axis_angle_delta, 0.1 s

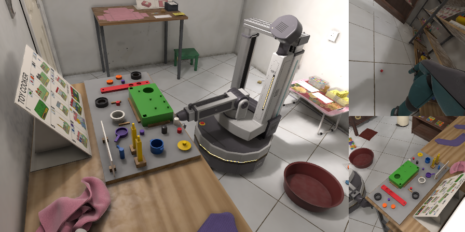R 592 -13 289, 1 -1 -100, 56 83 0, 64, tips 15 -9 122, 16 103 119, 6 37 87, -9 32 78, -18 32 70. Base. Camera 1295 869 1473, -49 -62 -61, -81 59 4

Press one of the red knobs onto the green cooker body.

position: -0.2 3.0 -3.3; gripper: 5.2; thumb: 0.0 1.0 0.0; index: 0.0 -0.8 0.3; middle: 0.0 0.0 0.0; ring: 0.0 0.0 -0.1; little: 0.1 0.0 0.0
base: 0.0 0.0 0.0
